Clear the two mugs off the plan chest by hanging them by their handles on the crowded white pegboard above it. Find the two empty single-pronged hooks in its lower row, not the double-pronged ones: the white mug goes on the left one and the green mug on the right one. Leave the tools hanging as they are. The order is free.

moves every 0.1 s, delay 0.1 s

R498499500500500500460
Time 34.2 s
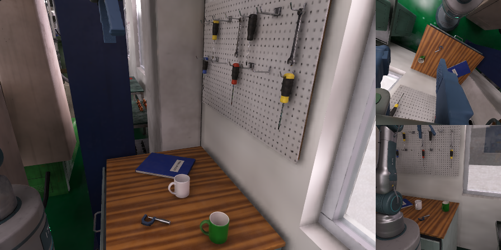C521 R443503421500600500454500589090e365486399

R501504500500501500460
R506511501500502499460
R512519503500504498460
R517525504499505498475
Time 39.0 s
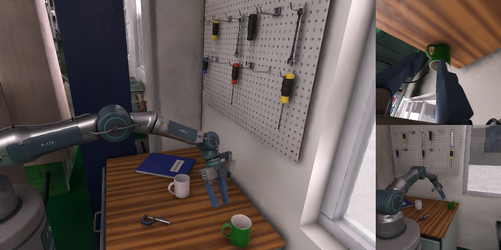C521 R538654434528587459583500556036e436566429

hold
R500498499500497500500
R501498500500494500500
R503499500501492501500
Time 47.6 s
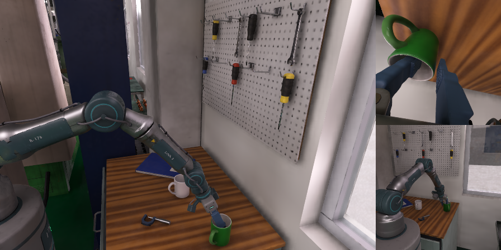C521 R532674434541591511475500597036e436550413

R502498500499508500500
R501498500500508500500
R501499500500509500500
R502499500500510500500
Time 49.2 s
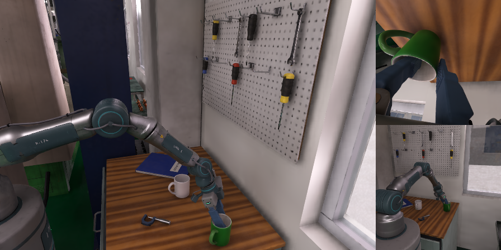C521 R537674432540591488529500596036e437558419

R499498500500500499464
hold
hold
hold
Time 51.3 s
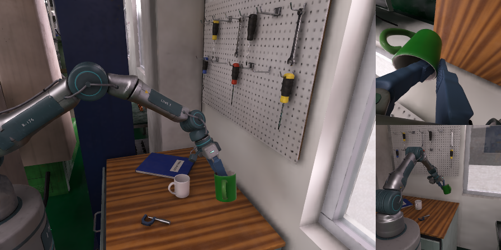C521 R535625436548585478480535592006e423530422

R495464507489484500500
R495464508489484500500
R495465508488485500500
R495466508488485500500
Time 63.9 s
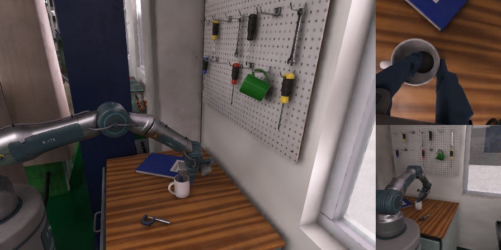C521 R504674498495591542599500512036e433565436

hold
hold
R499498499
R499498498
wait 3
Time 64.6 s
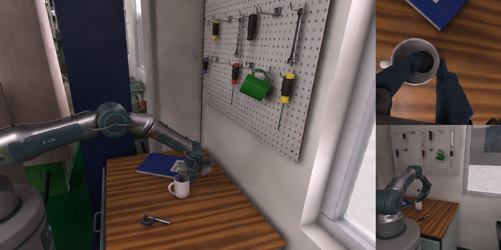C521 R504673497495591542599500512036e433565435

R499499500500500500464
hold
hold
hold
R498498499
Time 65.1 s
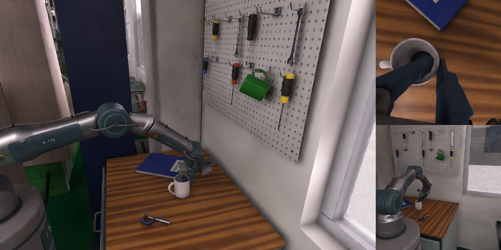C521 R504674498495591542599500512006e433566435

hold
hold
hold
R499497499
R499493499e501501501
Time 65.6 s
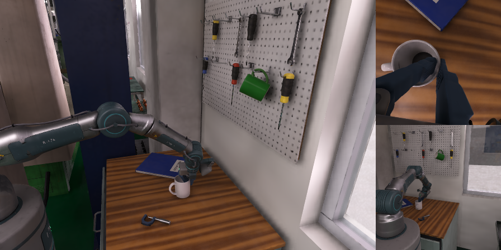C521 R504673497495591542599500512006e433565435

R499486500e501494501
R499478500e501488501
R498473499e501484501
R498472499e500483500
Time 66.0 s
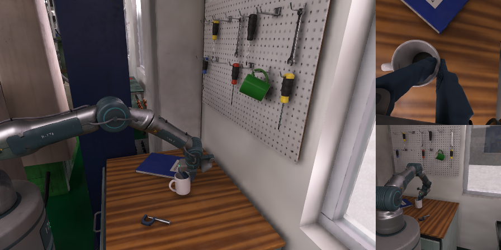C521 R504668498496591542599499512006e433560435

R499475499e501486500
R499478499e501488501
R499478499500500501500e501487501
R498475499e501485501
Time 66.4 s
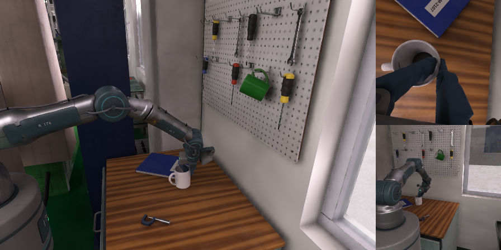C521 R504659497496591542599499512006e432551435

R498475499e501484501
R498476499e501484501
R499475499e501484501
R499474499e501484501
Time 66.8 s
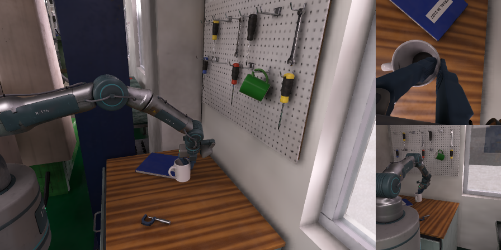C521 R504648497495591542599500512006e432541435

R499474499e501484501
R498475499e501484501
R498476500e501484501
R498476500e501485501
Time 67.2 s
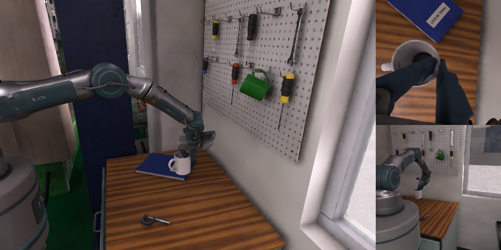C521 R504639497495591542599500512006e432532435

R498479499e502487501
R498484499e502492501
R499491499
R498496499
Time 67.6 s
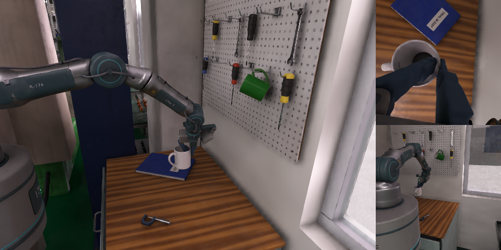C521 R504631498495591542599500512006e433523435

hold
hold
hold
hold
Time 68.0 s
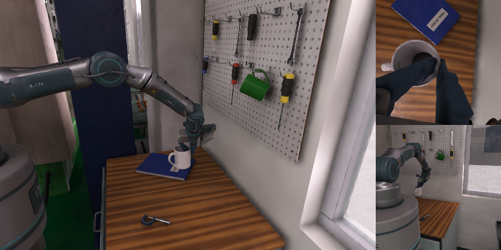C521 R504631497495591542599500512006e433523435

R498485503
R497473506500499500500
R496466510500495496500
R495467511501489492500
R495470512502485490500
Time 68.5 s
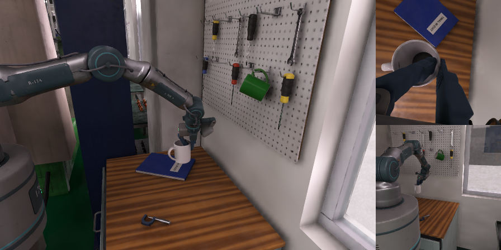C521 R503623500496591542599497515006e431517436

R496473510502483489500
R496475510502482488500
R497476509501482487500
R496477509501483487500
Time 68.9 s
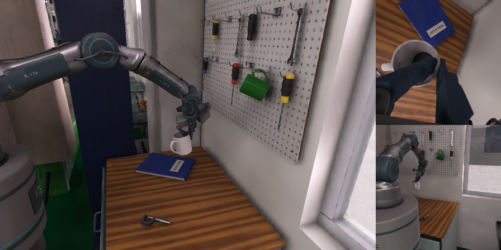C521 R502612505501590544591480538006e427508437

R496478508501483488500
R497479508500483488500
R497480508500482487500
R497480508499483487500
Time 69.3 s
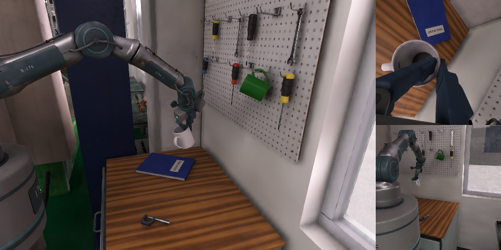C521 R501603509507589546573464559006e423501438

R497480507499483487500
R497481507499483486500
R497482506499483486500
R497481507498483487500
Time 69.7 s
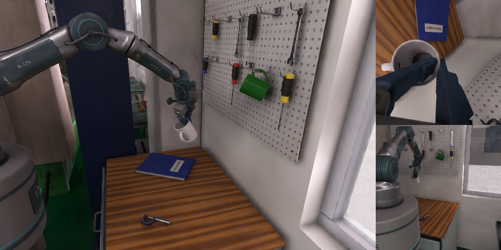C521 R501596513513587547546453575006e419495439

R497481507498483487500
R498482507498483486500
R498482506497484486500
R497482506497484486500
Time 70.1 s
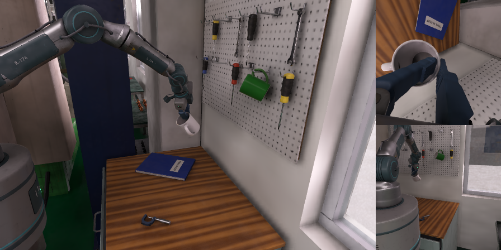C521 R500589517519585548516449584006e416490440

R497483506497483486500
R498482506497483486500
R497482506496484486500
R497482506496484485500
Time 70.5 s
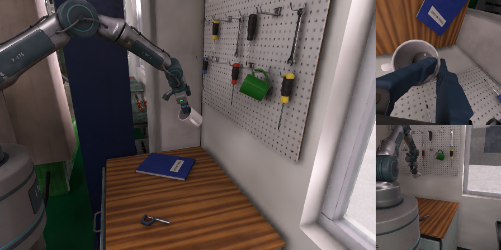C521 R499583520524583550484453587006e413486440

R497482506495484485500
R498483506495485485500
R498482507495485485500
R498482506495484485500
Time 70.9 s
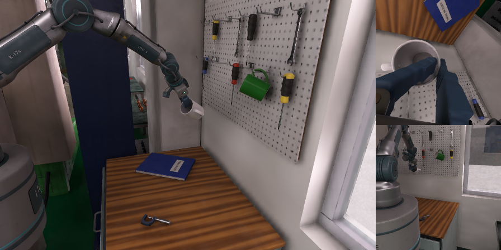C521 R499576523530581550455466582006e409482440

R498482506494484486500
R499482506494485485500
R499481507494485485500
R498482507494485485500
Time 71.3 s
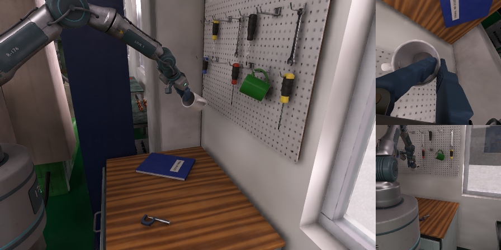C521 R499569527536578551431485571006e406479441

R499481507494486485500
R499481506493486485500
R499480507493486485500
R500480507493486485500
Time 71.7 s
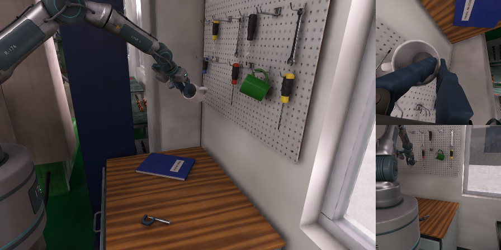C521 R498563530540576552418505557006e403477441

R501480507492486484500
R501480508492486484500
R501479509492486485500
R502478509492487485500
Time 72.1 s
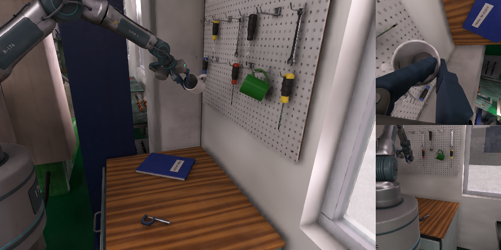C521 R499555534546572552412533534006e400475442

R504477509492487484500
R506477509491487484500
R507477510491488485500
R510479509492489487500
